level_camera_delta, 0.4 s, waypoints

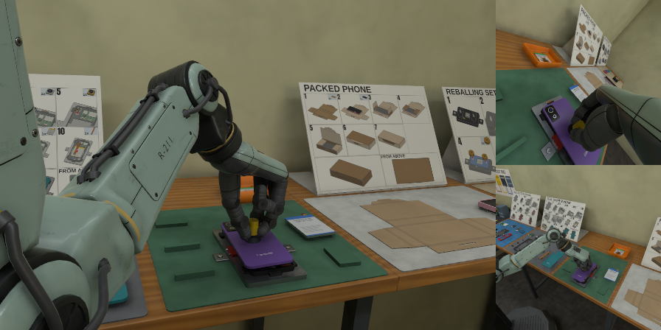R 20 274 611, 8 100 2, 75 -8 66, 6, tips 20 45 148, 30 70 149, 8 70 149, -13 52 67. Camera 328, 1 27 96, 100 -5 0

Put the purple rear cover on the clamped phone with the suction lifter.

R500504500500500499494t503519493i498487495m500493497r500500500
